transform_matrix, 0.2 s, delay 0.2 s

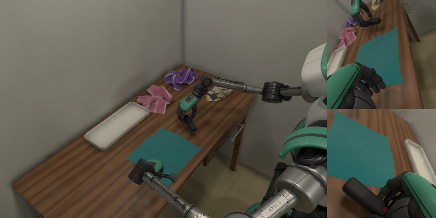R 611 -63 843, -1 -1 -100, 52 86 -1, 24, tips 16 27 124, 20 67 125, 3 66 125, -12 65 122, -28 63 109. L 513 350 877, 1 0 -100, -34 94 -1, 40, tips 15 -19 124, 21 -74 125, 4 -74 125, -12 -75 122, -27 -77 109. Base. Camera 132 814 1708, 46 -64 -62, -83 -56 -4
right matrix: -0.855 0.518 -0.008 0.611 0.518 0.855 -0.011 -0.063 0.001 -0.013 -1.000 0.843; gripper: 0.024; thumb: 0.016 0.027 0.124; index: 0.020 0.067 0.125; middle: 0.003 0.066 0.125; ring: -0.012 0.065 0.122; little: -0.028 0.063 0.109
left matrix: -0.941 -0.337 0.013 0.513 -0.337 0.942 -0.005 0.350 -0.011 -0.009 -1.000 0.877; gripper: 0.040; thumb: 0.015 -0.019 0.124; index: 0.021 -0.074 0.125; middle: 0.004 -0.074 0.125; ring: -0.012 -0.075 0.122; little: -0.027 -0.077 0.109
base: 0.000 0.000 0.000

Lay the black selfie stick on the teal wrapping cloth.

right matrix: -0.704 0.711 -0.001 0.605 0.711 0.704 -0.006 -0.009 -0.004 -0.005 -1.000 0.844; gripper: 0.009; thumb: 0.014 0.050 0.117; index: 0.020 0.055 0.121; middle: 0.004 0.059 0.123; ring: -0.012 0.062 0.121; little: -0.027 0.063 0.109
left matrix: -0.941 -0.337 0.014 0.513 -0.337 0.941 -0.005 0.350 -0.011 -0.009 -1.000 0.877; thumb: 0.014 -0.020 0.124; ring: -0.012 -0.074 0.122
